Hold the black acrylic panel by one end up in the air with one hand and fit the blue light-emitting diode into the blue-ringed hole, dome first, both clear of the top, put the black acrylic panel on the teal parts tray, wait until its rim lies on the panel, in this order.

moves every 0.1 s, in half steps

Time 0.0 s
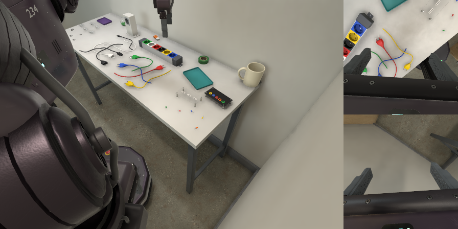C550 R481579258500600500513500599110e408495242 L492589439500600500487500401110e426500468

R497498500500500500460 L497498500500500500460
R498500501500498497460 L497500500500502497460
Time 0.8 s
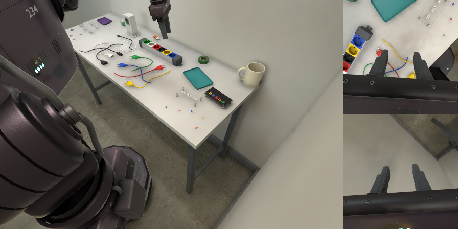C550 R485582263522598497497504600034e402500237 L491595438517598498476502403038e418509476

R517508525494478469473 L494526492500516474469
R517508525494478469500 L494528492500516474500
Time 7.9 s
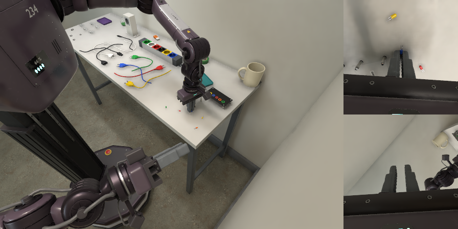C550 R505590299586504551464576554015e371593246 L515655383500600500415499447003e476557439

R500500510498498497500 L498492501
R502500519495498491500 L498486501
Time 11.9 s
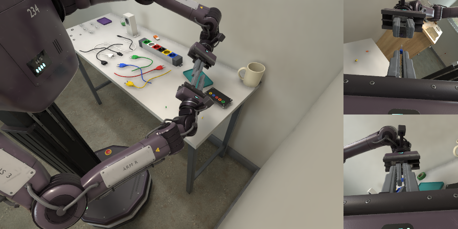C550 R523605383531481593579559486015e438600275 L518612389466525410420441513004e471552450

R499496498495506504500 L495498497504494499500e482510519
R496496501492512506500 L493500495509488495500
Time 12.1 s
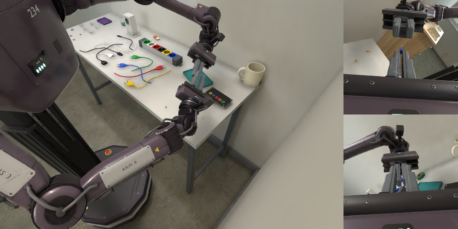C550 R523605383533483593578560483015e437600274 L518613389468527409420441511004e469553453

R494498502489518506500 L495500497512482493500
R495498504486522508500 L494498499515478490500
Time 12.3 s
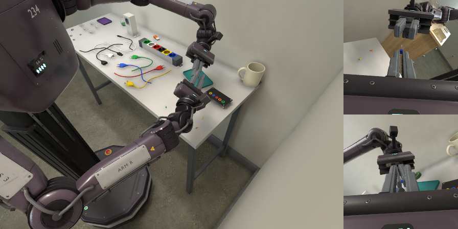C550 R523605384538486592576561478015e435601273 L518613389473531409418443505004e463558459

R497498502483526511500 L497498500517474489500
R496498501482528512500 L500496500518472488500
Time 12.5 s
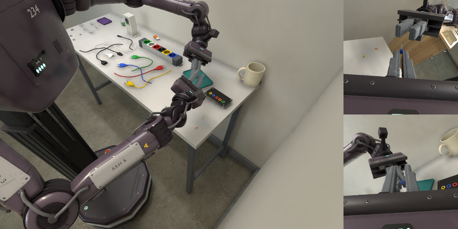C550 R523605384548495587570562465015e432602272 L518613389485539409416447491004e454561466

R494498499483526511500 L500496500517474486500
R494498499485522510500 L499496498514476489500
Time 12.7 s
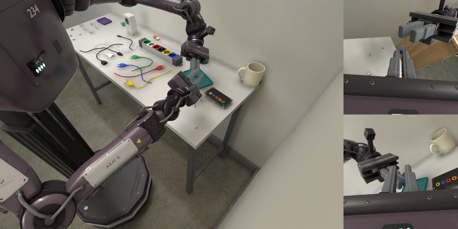C550 R522605385557503582563563454015e430603272 L518613389496546411415452479004e447561471

R497498500486520508500 L499498498514480492500
R497498500491514505500 L499498498511486494500
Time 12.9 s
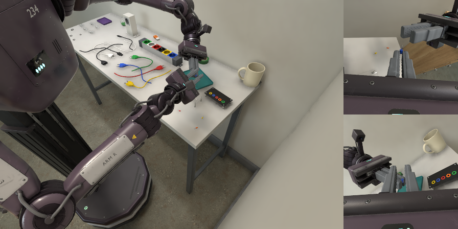C550 R522605385562508578558562447015e430604272 L518613389503549413415455472004e443560474

R496500498494508502500 L499496498505490496500
R498500497497504502500
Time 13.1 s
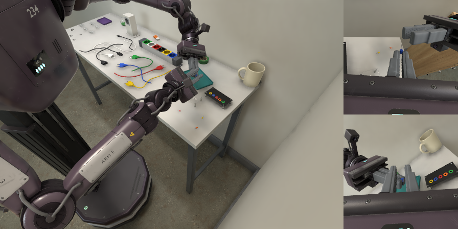C550 R522605385565512575555561443015e429604273 L518612389508552415416458466004e441559475

R499498498e497504510
Re497504510
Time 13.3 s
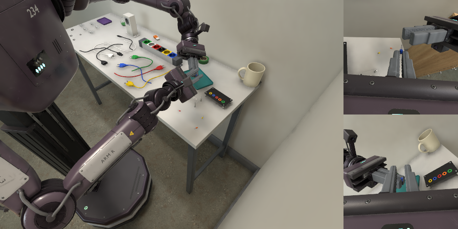C550 R522605385566513574553561442015e429605273 L518612389509552415416458465004e441559475

hold
L496500498502500499500
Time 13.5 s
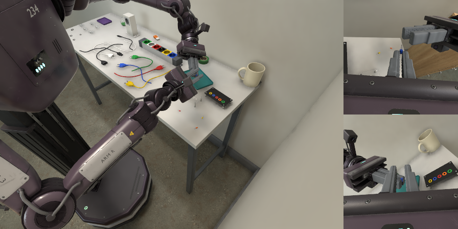C550 R522605385566513574553561442015e429605274 L518612389509552415416458465004e441559475

hold
R497498500 L499498498
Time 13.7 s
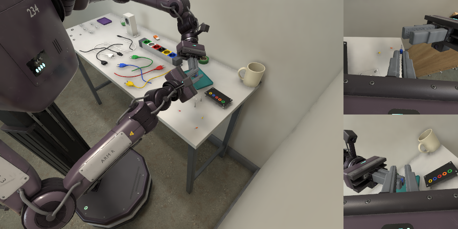C550 R522605385566513574553561442015e429605274 L518613389509552415416459465004e440559475

R497502502
R499504506
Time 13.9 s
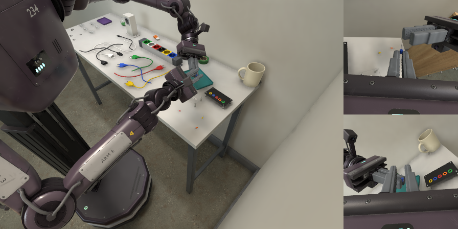C550 R522605385566513574554561442015e429605274 L518612389509552415416459465004e441559475

R500506510500502500500
R500508510
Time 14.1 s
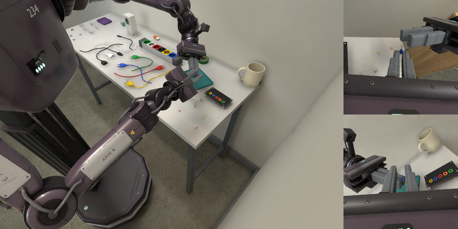C550 R522606386566513574553561442015e429605275 L519613389509552415416458465004e441559475

R497508510
R498506507
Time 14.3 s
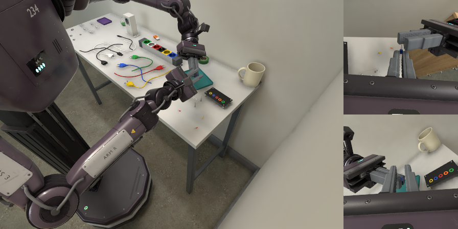C550 R522607388566513574553561441015e429606276 L519612389509552415416458465004e441559475

hold
R498500501
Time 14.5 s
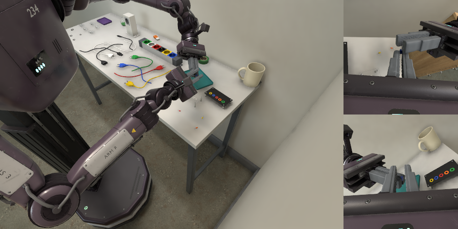C550 R522608388566513574553561441015e429606277 L519612389509552415416458465004e441559475

R497498500500500500495
hold
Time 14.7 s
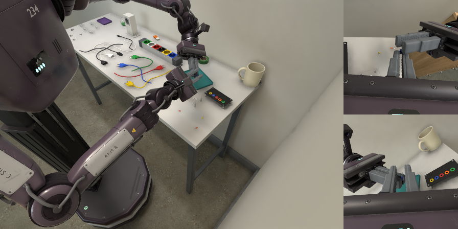C550 R522608389566513574553561441015e429606277 L519612389509552415416458465004e441559475

R498498497500500500495
hold
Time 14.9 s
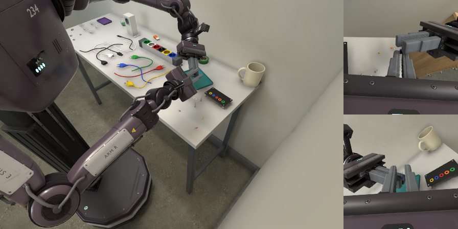C550 R522608388566513574553561441009e429606277 L518612389509552415416458465004e441559475

R499498498500500500497
hold
hold
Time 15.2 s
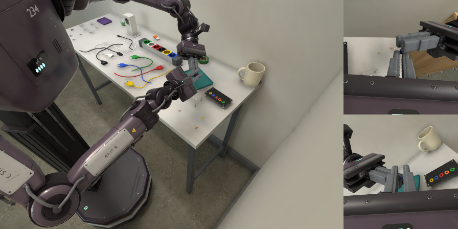C550 R523608388566514574553561441009e429606277 L519612389509552415416458465004e441559475

hold
hold
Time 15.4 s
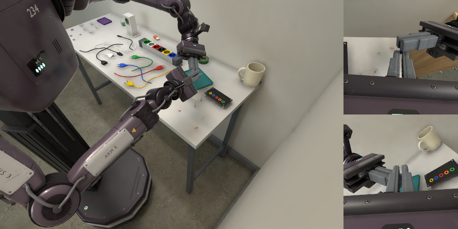C550 R523608388566514573553561441003e429606277 L518612389509552415416458465004e441559475

R496496498502500499497
hold
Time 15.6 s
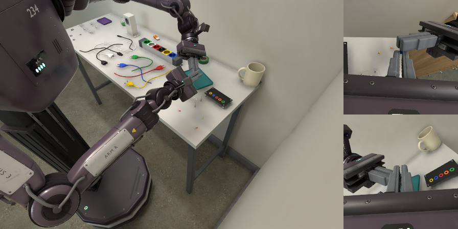C550 R523608388566513574553561441002e429606277 L518612389509552415416459465004e441559475

hold
R497498500500500500504
hold
